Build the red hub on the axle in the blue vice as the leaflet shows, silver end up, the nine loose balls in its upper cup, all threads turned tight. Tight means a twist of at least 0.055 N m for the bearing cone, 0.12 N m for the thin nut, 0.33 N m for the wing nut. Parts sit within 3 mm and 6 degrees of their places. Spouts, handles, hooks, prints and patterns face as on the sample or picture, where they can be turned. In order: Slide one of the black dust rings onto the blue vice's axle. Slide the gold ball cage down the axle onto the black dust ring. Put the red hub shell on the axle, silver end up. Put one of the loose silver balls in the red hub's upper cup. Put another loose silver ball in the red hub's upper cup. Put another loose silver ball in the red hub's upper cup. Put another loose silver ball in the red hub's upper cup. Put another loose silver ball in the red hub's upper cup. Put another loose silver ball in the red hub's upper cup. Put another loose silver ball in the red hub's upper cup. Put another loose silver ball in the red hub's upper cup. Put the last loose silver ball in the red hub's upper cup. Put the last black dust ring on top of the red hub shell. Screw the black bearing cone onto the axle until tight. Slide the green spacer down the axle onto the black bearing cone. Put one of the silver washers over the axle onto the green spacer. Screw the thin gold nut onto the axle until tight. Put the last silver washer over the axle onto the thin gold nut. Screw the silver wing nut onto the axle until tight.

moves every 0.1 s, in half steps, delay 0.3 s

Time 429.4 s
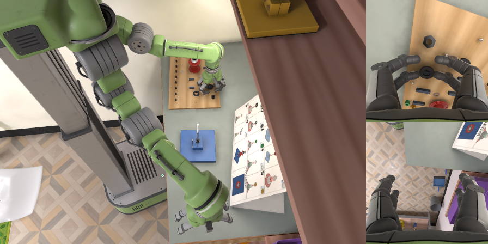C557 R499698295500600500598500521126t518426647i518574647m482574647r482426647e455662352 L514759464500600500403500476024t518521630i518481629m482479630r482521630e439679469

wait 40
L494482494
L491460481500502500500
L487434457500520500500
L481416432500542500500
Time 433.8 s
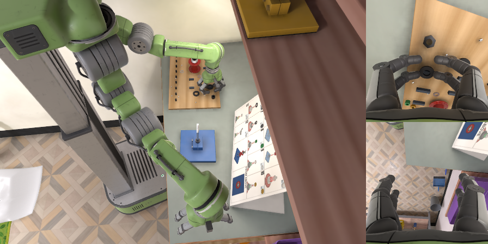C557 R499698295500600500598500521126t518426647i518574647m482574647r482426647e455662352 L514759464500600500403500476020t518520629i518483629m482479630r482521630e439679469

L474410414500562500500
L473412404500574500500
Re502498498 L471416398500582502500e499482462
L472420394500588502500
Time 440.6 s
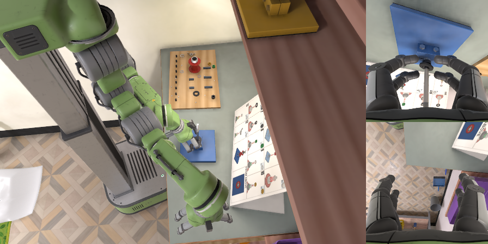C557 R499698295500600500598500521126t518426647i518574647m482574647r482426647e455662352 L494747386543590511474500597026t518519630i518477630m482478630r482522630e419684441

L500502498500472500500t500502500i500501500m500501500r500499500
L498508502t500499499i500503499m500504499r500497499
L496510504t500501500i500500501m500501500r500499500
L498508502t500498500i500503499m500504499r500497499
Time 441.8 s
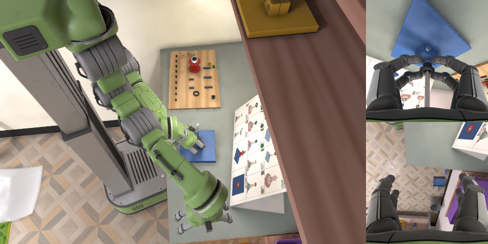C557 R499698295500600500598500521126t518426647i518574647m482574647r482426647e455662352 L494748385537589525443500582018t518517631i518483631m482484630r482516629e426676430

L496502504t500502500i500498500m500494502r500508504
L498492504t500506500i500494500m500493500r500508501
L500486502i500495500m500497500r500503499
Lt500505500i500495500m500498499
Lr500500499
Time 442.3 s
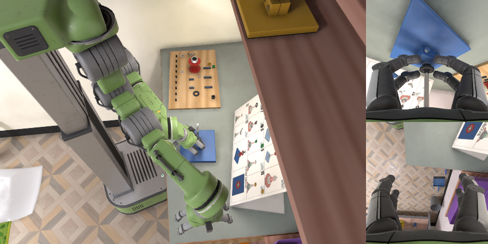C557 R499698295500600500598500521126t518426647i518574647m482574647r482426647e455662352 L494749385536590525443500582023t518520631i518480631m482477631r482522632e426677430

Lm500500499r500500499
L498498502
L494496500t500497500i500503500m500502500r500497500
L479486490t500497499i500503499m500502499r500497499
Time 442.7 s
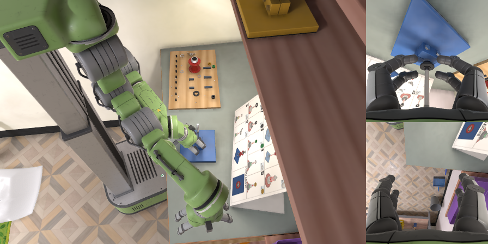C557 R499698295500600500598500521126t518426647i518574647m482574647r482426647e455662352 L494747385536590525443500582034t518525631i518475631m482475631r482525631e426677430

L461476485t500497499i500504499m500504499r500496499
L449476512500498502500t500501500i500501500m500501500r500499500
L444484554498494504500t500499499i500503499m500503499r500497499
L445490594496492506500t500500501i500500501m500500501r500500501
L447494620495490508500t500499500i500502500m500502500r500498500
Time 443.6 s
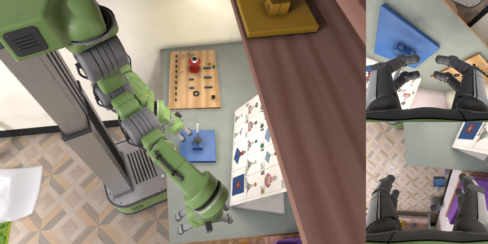C557 R499698295500600500598500521126t518426647i518574647m482574647r482426647e455662352 L479742400532592524439501579028t518522631i518479630m482478630r482521630e413684447

L472496638493482512500
L478496641491482511500
L484496641491482509500
L490498642491482509500
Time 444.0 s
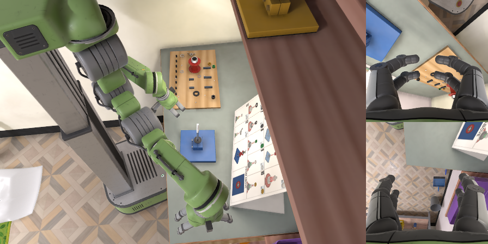C557 R499698295500600500598500521126t518426647i518574647m482574647r482426647e455662352 L470741428522595520431501572028t518522630i518478631m482478631r482522631e400686467

L496504642491482509500
L500508640491482509500
L506516641491482507500
L512522641491484507500
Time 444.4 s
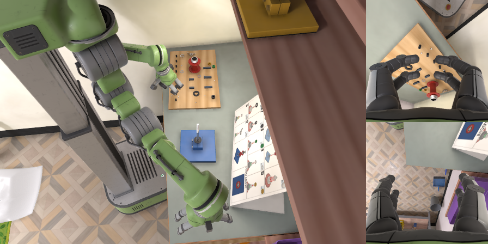C557 R499698295500600500598500521126t518426647i518574647m482574647r482426647e455662352 L466740457513598515422501563028t518522630i518478631m482478631r482522631e387685476

L518528640492486505500
L522534636492486505500
L526538632494486506500
L529540626494488504500
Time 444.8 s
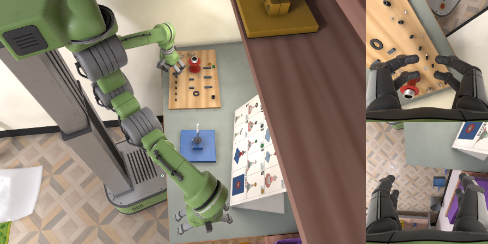C557 R499698295500600500598500521126t518426647i518574647m482574647r482426647e455662352 L467743486505600508415500553028t518522630i518478631m482478631r482522631e388686472

L525534602496492502500
L517524573
L507514539502498500500
L501504514
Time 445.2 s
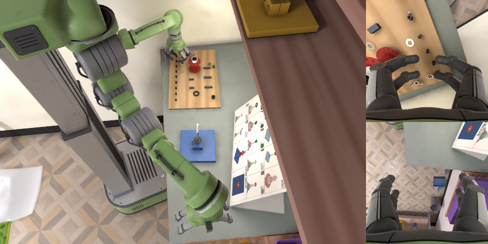C557 R499698295500600500598500521126t518426647i518574647m482574647r482426647e455662352 L473751513501600500410500545028t518522630i518478631m482478631r482522631e404688478

hold
hold
hold
hold
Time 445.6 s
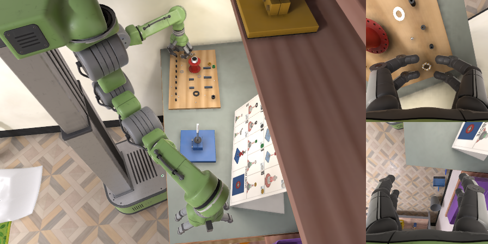C557 R499698295500600500598500521126t518426647i518574647m482574647r482426647e455662352 L475755523500600500410500543028t518522630i518478631m482478631r482522631e410688483

hold
L500502502
hold
hold
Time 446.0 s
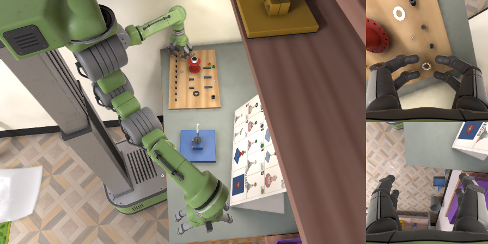C557 R499698295500600500598500521126t518426647i518574647m482574647r482426647e455662352 L475755523500600500410500543028t518522630i518478631m482478631r482522631e410688483

hold
L496516502
L496532502
L498532502
L500520502
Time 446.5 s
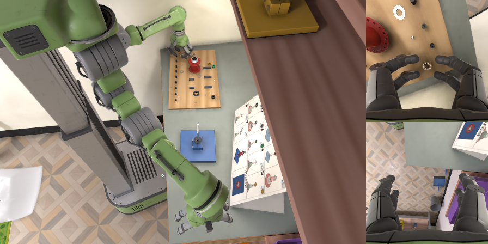C557 R499698295500600500598500521126t518426647i518574647m482574647r482426647e455662352 L476755523500600500410500543028t518522630i518478631m482478631r482522631e410688483

L498510500
hold
hold
Lt500497500i500503500m500503500r500497500
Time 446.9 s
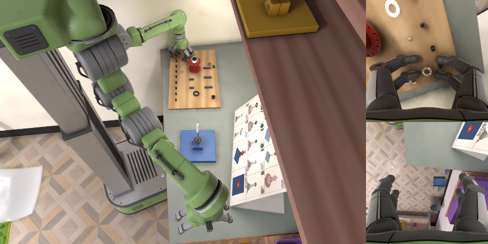C557 R499698295500600500598500521126t518426647i518574647m482574647r482426647e455662352 L476761523500600500410500543028t518522630i518478631m482478631r482522631e410689483

Lt500495500i500505500m500505500r500495500
hold
Lt500497500i500505500m500505500r500495500
Lt500498500m500501500r500499500
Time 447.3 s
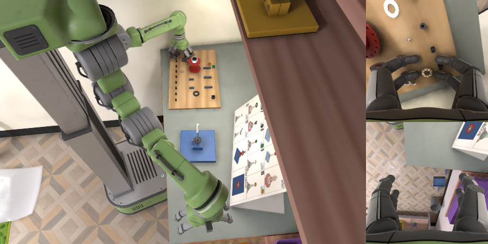C557 R499698295500600500598500521126t518426647i518574647m482574647r482426647e455662352 L476761523500600500410500543027t518522630i518478631m482479631r482522631e410689483

Lt500502500i500501499m500502499r500498499
Lt500500499i500503498m500505497r500495497
hold
Lt500498499i500504499m500506498r500494498
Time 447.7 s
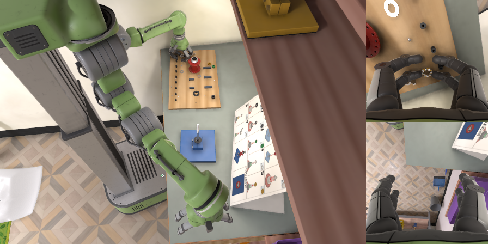C557 R499698295500600500598500521126t518426647i518574647m482574647r482426647e455662352 L476761523500600500410500543016t518517630i518484630m482482631r482518631e410689483

hold
hold
Lt500499500
hold
hold
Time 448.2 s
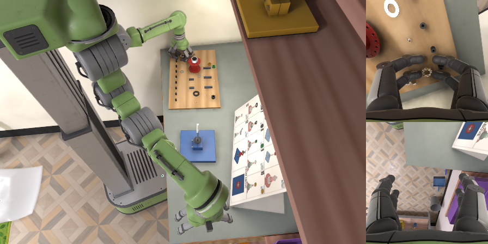C557 R499698295500600500598500521126t518426647i518574647m482574647r482426647e455662352 L476761523500600500410500543012t518516629i518488629m482483631r482517630e410689483

L496496502
L498490502
L498486500
L498486500t500500501i500496502m500502500r500498500
Lr500497500
Lm500503500
Lm500503499
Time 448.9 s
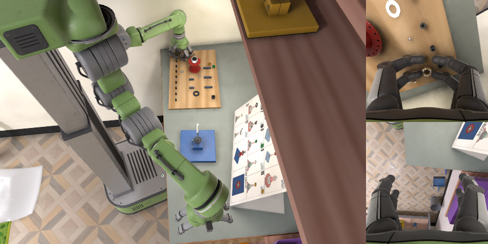C557 R499698295500600500598500521126t518426647i518574647m482574647r482426647e455662352 L475760523500600500410500543011t518515629i518489629m482483631r482517631e410689483

Lr500496498
L498496500m500504498r500496498
L498480494
L501462482
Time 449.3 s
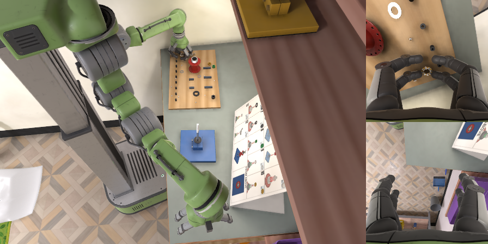C557 R499698295500600500598500521126t518426647i518574647m482574647r482426647e455662352 L475759523500600500410500543015t518515630i518485630m482483632r482517632e410689483

L506444450500508500500m500505497r500495497
L508434418500516500500
L511430399500520500500
L512432391500522500500m500506497r500494497
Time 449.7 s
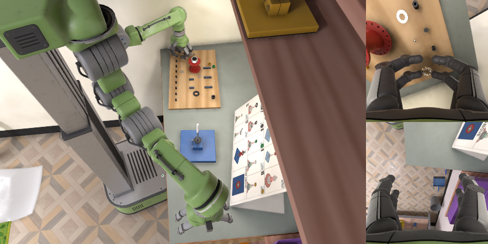C557 R499698295500600500598500521126t518426647i518574647m482574647r482426647e455662352 L476753520500600500410500543015t518515630i518485630m482483632r482517632e409688482

L512436387498526500500
L512442385498530500500
L515448383498530500500m500507496r500493497
L515452381498532502500
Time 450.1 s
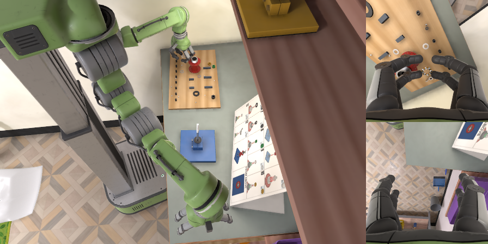C557 R499698295500600500598500521126t518426647i518574647m482574647r482426647e455662352 L479740501501600502416500554015t518515630i518485630m482483631r482517631e405684476

L515458377498532502500
L515464375498534500500m500508496r500492496e528484480
L515468373498534500500e532490474
L513472371498534500500
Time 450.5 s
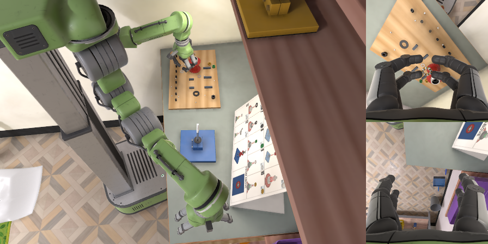C557 R499698295500600500598500521126t518426647i518574647m482574647r482426647e455662352 L483728473501600502432499574015t518515630i518485630m482483631r482517631e405679473

L515476371498534500500m500509496r500491496
L515478373498532500500
L515476371498532498500r500491495
L513476371498530498500m500509495
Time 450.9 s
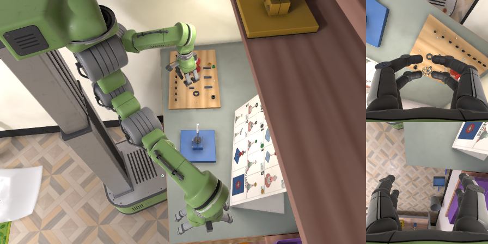C557 R499698295500600500598500521126t518426647i518574647m482574647r482426647e455662352 L486722446501600502452499588015t518515630i518485630m482483631r482517631e412676468

L513476371498528500500m500510495r500490495
L515474373498526500500
L515476375498524498500
L513476381498522498500r500489494
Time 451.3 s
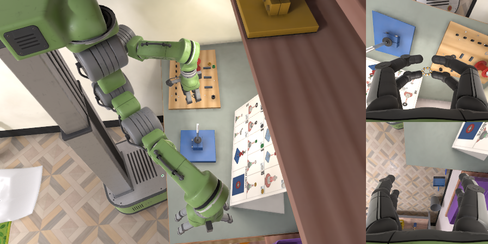C557 R499698295500600500598500521126t518426647i518574647m482574647r482426647e455662352 L490717419502600502473499596015t518515630i518485630m482483631r482517631e422672457

L509480404498516498500m500511494
L507486434498508498500
Re502498498 L500492468e514498477
L499496492m500512494r500488494
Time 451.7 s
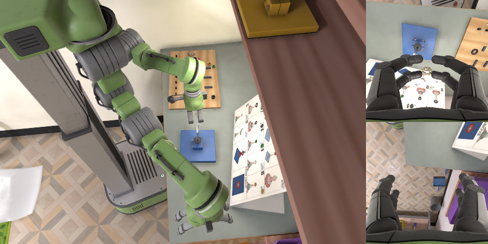C557 R499698295500600500598500521126t518426647i518574647m482574647r482426647e455662352 L494712393502600502489499599015t518515630i518485630m482483631r482517631e432664442

hold
Lr500488493
Lm500513493r500487493
hold
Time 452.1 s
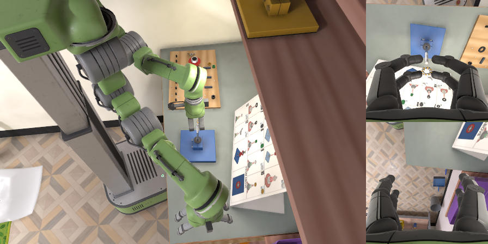C557 R499698295500600500598500521126t518426647i518574647m482574647r482426647e455662353 L495711387503600501491499600015t518515630i518485630m482483631r482517631e435662436

hold
L492508499
L482520499r500486492
L482526501m500514492
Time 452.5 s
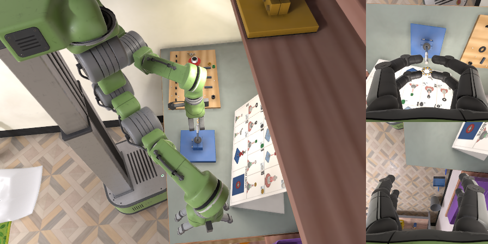C557 R499698295500600500598500521126t518426647i518574647m482574647r482426647e455662352 L495711387503600501491500600015t518515630i518485630m482483631r482517631e435662437

L490524501
L496526500498500494500
L498532500499502486500m500515492r500485492
L496538502502502478500
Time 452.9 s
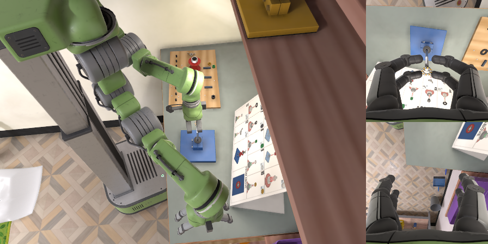C557 R499698295500600500598500521126t518426647i518574647m482574647r482426647e455662352 L492716386503600501491499600015t518515630i518485630m482483631r482517631e434664437

L496536502502500474500r500485491
L494538502502500472500r500484491
L496538502502500472500m500516491
L496538502502500472500
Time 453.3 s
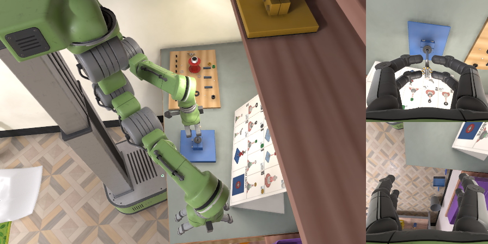C557 R499698295500600500598500521126t518426647i518574647m482574647r482426647e455662352 L493723386514599501492500600015t518515630i518485630m482483631r482517631e430670439

L496536500502500472500
L496540502502500476500r500483490
L496546502501500482500m500517490
L496554502499500490500
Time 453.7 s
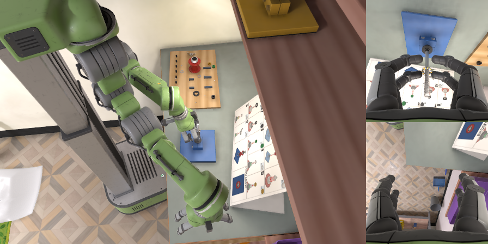C557 R499698295500600500598500521126t518426647i518574647m482574647r482426647e455662352 L493730386531595503492500600015t518515630i518485630m482483631r482517631e422679442

L498558500
L498552502
L498536502t500501500i500498500m500516490r500484490
L498518502t500507500i500493500m500511491r500489491
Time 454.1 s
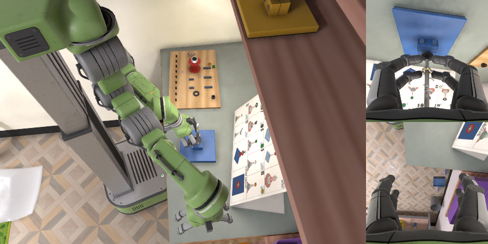C557 R499698295500600500598500521126t518426647i518574647m482574647r482426647e455662352 L493741386544590504492500600015t518515630i518485630m482483631r482517631e417684444

Lm500510491r500490491
Lm500508492r500491491
Lm500508493r500492492
L496500500m500507494r500493494
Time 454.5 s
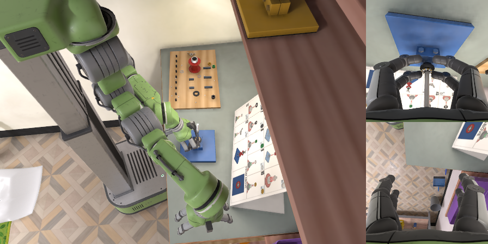C557 R499698295500600500598500521126t518426647i518574647m482574647r482426647e455662352 L493748386544590503492500600022t518519630i518481631m482483630r482517630e417686444

Lm500506495
Lm500505496r500494496
Lm500504498r500495497
Lm500504499r500496498
